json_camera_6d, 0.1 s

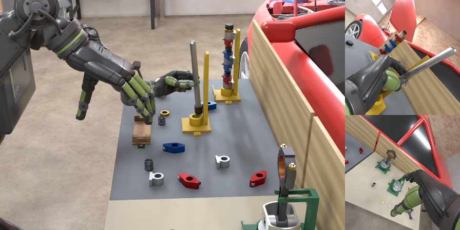R -102 -3 839, 1 89 46, 100 -2 1, 96, tips 15 -12 123, 21 106 124, 4 106 125, -13 107 122, -28 104 102. L 74 -113 1628, 94 13 -32, -34 52 -78, 13, tips 13 -32 124, 24 -60 125, 6 -60 126, -10 -43 56, -22 -41 51. Base. Camera 816, -2 -89 -46
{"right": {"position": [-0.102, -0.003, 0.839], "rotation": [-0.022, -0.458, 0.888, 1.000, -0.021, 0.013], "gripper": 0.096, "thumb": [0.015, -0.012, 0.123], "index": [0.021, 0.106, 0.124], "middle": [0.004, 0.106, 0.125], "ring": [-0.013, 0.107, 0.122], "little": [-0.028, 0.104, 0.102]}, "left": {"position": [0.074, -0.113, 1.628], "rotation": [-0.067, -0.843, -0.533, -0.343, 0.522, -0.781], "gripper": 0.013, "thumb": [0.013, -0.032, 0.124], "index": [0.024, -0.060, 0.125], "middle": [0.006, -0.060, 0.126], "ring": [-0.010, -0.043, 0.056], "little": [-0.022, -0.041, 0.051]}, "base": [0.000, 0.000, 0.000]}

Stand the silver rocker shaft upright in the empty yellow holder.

{"right": {"position": [-0.102, -0.003, 0.839], "rotation": [-0.022, -0.458, 0.889, 1.000, -0.023, 0.013], "gripper": 0.096, "thumb": [0.015, -0.012, 0.123], "index": [0.021, 0.106, 0.124], "middle": [0.004, 0.106, 0.125], "ring": [-0.013, 0.107, 0.122], "little": [-0.028, 0.104, 0.102]}, "left": {"position": [0.073, -0.114, 1.628], "rotation": [-0.060, -0.851, -0.522, -0.344, 0.509, -0.789], "gripper": 0.000, "thumb": [0.019, -0.063, 0.111], "index": [0.021, -0.045, 0.119], "middle": [0.005, -0.045, 0.119], "ring": [-0.011, -0.043, 0.056], "little": [-0.021, -0.041, 0.051]}, "base": [0.000, 0.000, 0.000]}
